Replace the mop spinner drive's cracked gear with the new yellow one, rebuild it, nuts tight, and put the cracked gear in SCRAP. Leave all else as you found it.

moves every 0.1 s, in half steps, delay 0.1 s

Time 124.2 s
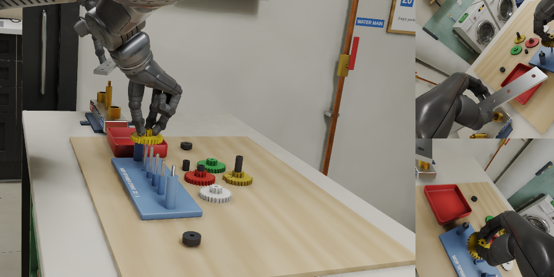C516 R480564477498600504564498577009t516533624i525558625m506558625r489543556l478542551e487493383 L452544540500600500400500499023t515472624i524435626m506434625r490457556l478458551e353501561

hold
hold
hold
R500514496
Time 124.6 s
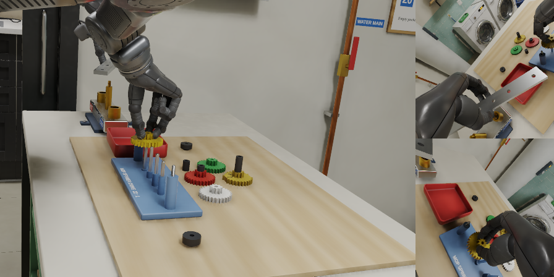C516 R480566478498600504564498577009t516533624i524558626m506558625r489543556l478542551e487494383 L452544540500600500400500499023t515472624i524435626m506434625r490457556l478458551e353501561

R500532496
R499546497
R499550497e504534512
R499542497e503526510 Le500500500
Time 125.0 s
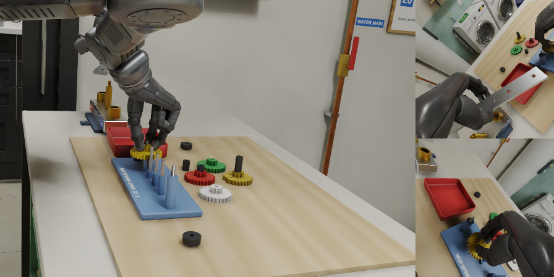C516 R480573477498600504564498577009t516533624i524558626m506558625r489543556l478542551e487498384 L452544540500600500400500499023t515472624i524435626m506434625r490457556l478458551e353501561

R499526497e502518507
R499508497e500508506
Re499504502
R499498497t500514496
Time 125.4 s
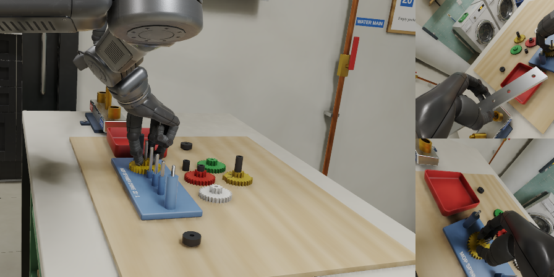C516 R480578477498600504564498577009t516533624i524558626m506558625r489543556l478542551e488502385 L452544540500600500400500499023t515472624i524435626m506434625r490457556l478458551e353502561

hold
hold
hold
Rt500511497i499493497m500496498
Rt500504499i500498499m500499499
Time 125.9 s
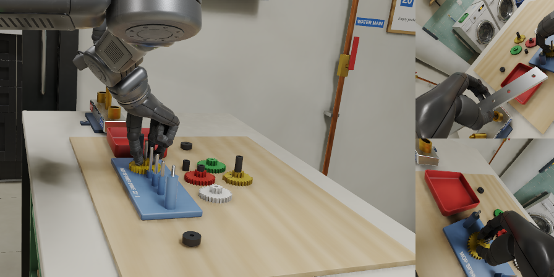C516 R480578477498600504564498577009t515533624i524558626m506558625r489543556l478542551e488502385 L452544540500600500400500499023t515472624i524435626m506434625r490457556l478458551e353501561

Rt500499500i500501500m500501500
Rt500499500i499502500m500501500
Rt500498500i499502500m500502500
R499496497t500498500i500502500m500502500
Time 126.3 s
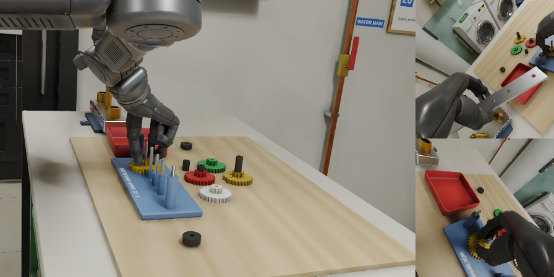C516 R480578477498600504564498577012t515532624i524559626m505559625r489543556l478542551e488502385 L452544540500600500400500499023t515472624i524435626m506434625r490457556l478458551e353501561

R499478497t500494500i500507500m500507500r500499501l500499501
R501456498t500489500i500513500m500512500r501497503
R503430499t500492500i500511500r500498506l500499504e495454492 Le498500499
R509418499i500506500m501507500l501499504e492444488
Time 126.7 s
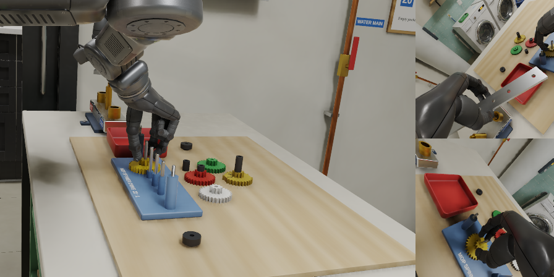C516 R480574477498600504564498577025t515526624i524567626m505566625r490541557l478541551e488500384 L452544540500600500400500499023t515472624i524435626m506434625r490457556l478458551e353501561

R540428502m501502500r500500503l501499506e492454488
R574452507498500499500r500500502e495474492
R601474511r500500502l501499504e499494497
R608488514498500499500r500500502l500500502e501506509
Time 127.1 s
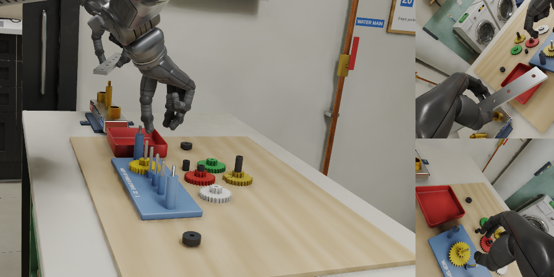C516 R488561478499600503564498577036t515521624i524573626m506572625r490540562l478540557e486491382 L452544540500600500400500499023t515472624i524435626m506434625r490457556l478458551e353501561

R610498514496500499500r500500502
R608504514r500500502l500500501
R601516511499500497500r500500502
R587530508499500497500
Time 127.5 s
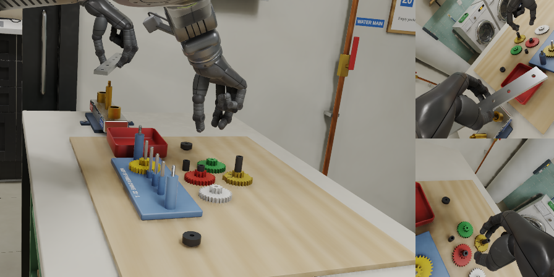C516 R511560482499600501564500577036t515521624i524573626m506572625r490540565l478539559e487494385 L452544540500600500400500499023t515472624i524435626m506434625r490457556l478458551e353501561

R559540503e501534526
R528542500
R507526498
hold
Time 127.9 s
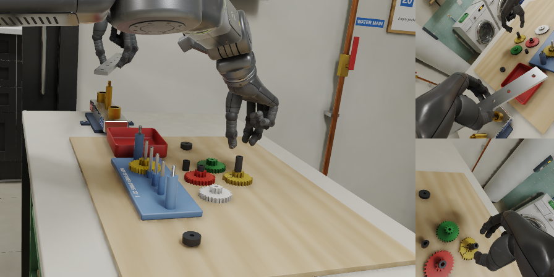C516 R525568483499600500564501577036t515521624i524573626m506572625r490540566l478539560e487501390 L452544540500600500400500499023t515472624i524435626m506434625r490457556l478458551e352501561

R499496497501500498500
hold
R499498497
R497504497t500505500i500494500m500495500
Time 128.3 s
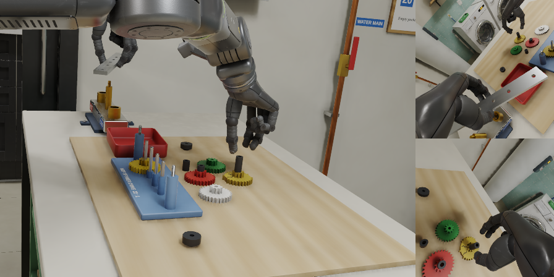C516 R525569483500600500564500577036t515521624i524573626m506572625r490540566l478539560e487502390 L452544540500600500400500499023t515472624i524435626m506434625r490457556l478458551e352501561

R495516496
R496526494i500494500
R498532495t500504500i500494500m500495500
R499530497t500504500i500494500
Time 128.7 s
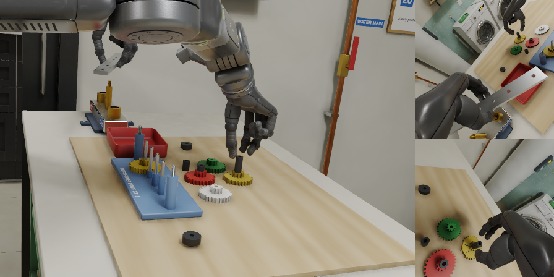C516 R524572483500600500564500577027t515526624i524567626m506568625r490540566l478539560e487504390 L452544540500600500400500499023t515472624i524435626m506434625r490457556l478458551e352501561

R499524497t500504500i500494499m500495500
R499514497t500504500i500493499m500495500
Rt500504500i500494500m500495500
Rt499504500m500495500
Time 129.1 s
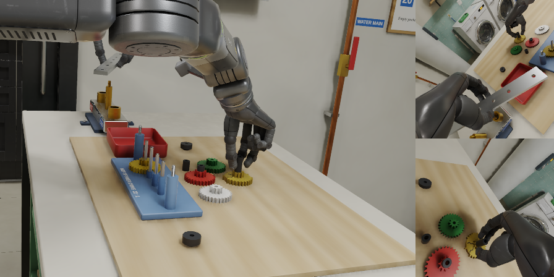C516 R524577483500600500564500577016t516530624i524560625m506562625r490540566l478539560e487507391 L452544540500600500400500499023t515472624i524435626m506434625r490457556l478458551e352501561

Rt499504500i500495500m500495500
Rt500505500i500494500m500495500
Rt501500500m500495500
Rt501504499i499498499m500499499
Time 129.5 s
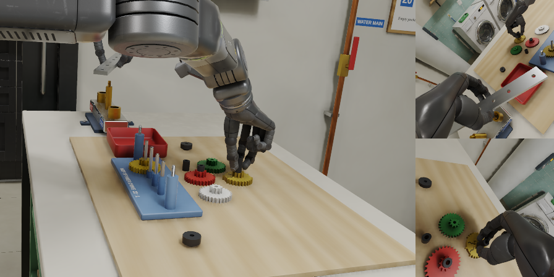C516 R524578483500600500564500577007t515533625i524554626m507557626r490540566l478539560e487507391 L452544540500600500400500499023t515472624i524435626m506434625r490457556l478458551e352501561

Rt501509497i499498498m499498498r500501498l501500498
Rt501515495i499497497m499497497r500500497l501500497
R499494497t501513496
R499478497i498494498m500495498r500500497l501500497
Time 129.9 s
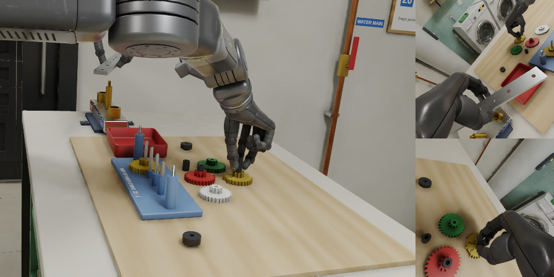C516 R524578483500600500564500577005t515535624i524554625m506556625r490540564l479539558e487507391 L452544540500600500400500499023t515472624i524435626m506434625r490457556l478458551e352501561

R497458497t501510497i498493498m500494498r500500497e499472497
R489436496l501500498
R476422495r500500497l500500498
R449428493
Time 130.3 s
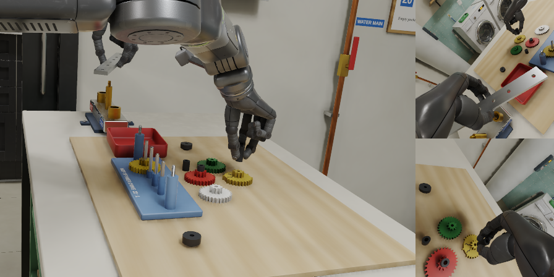C516 R524570483500600500564500577004t515536624i524554625m506556625r490540561l479539555e487502390 L452544540500600500400500499023t515472624i524435626m506434625r490457556l478458551e352501561

R424442490r500501497l500500498e493448478
R404466487e494456483
R394486485r500501498l500501498e494464489
R392496486
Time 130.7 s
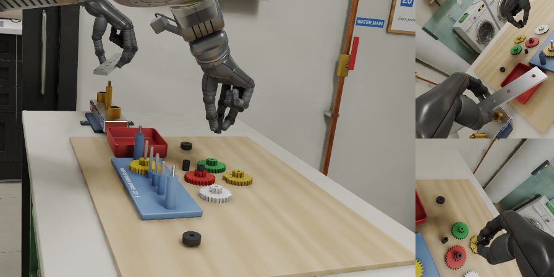C516 R510559481500600500564499577004t515536624i524554625m506556625r490541558l479539553e486492385 L452544540500600500400500499023t515472624i524435626m506434625r490457556l478458551e353501561

R395500488
R406508488r500501499l500501499
R419510488
R445518492e498502516
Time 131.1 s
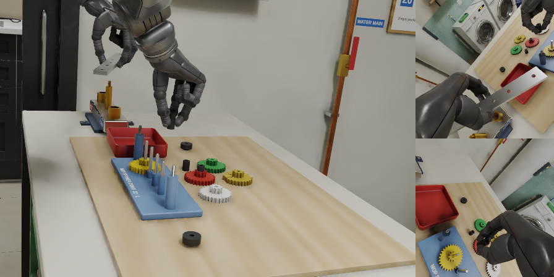C516 R488559479500600500564499577004t515536624i524554625m506556625r490541557l478540552e485489384 L452544540500600500400500499023t515472624i524435626m506434625r490457556l478458551e353500561

R468524494r499502499l500501500e499504513
R488518498
R497506497
hold
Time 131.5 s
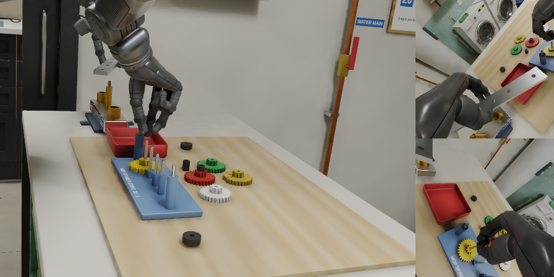C516 R480563478500600500564500577004t515536624i524554625m506556625r490543556l478542551e485490386 L452544540500600500400500499023t515472624i524435626m506434625r490457556l478458551e353501561

R499498497
hold
R497500497501500498500
R496502494505500493500
R495506492505500491500
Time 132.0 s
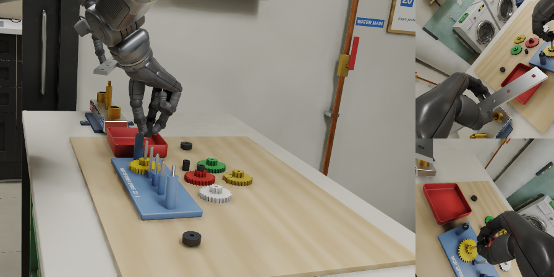C516 R480564478500600500564499577004t515536624i524554625m506556625r490543556l478542551e485490386 L452544540500600500400500499023t515472624i524435626m506434625r490457556l478458551e353501561

R498506495
R499508497
R499510497
R499508497
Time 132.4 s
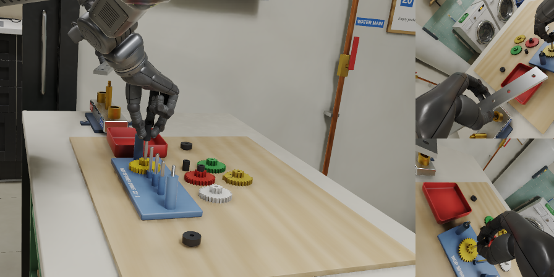C516 R480565478504600503564495577004t515536624i524554625m506556625r490543556l478542551e486491386 L452544540500600500400500499023t515472624i524435626m506434625r490457556l478458551e353501561

hold
hold
hold
R499518497
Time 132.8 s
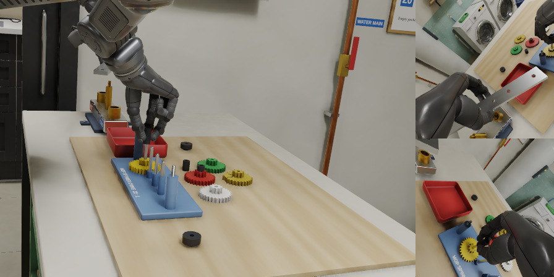C516 R480567478504600503564495577004t515536624i524554625m506556625r490543556l478542551e486492386 L452544540500600500400500499023t515472624i524435626m506434625r490457556l478458551e353501561

R499534497t500510497
R499538497
R499528497
R499514497
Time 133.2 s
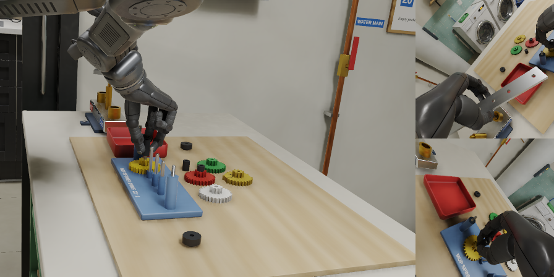C516 R480573478504600502564496577004t514535624i524553625m506556625r490543556l478542551e487496387 L452544540500600500400500499023t515472624i524435626m506434625r490457556l478458551e353501561

hold
R499498497
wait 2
Rt500505499i499497499m500497499
Rt501500500i500500501m500499500
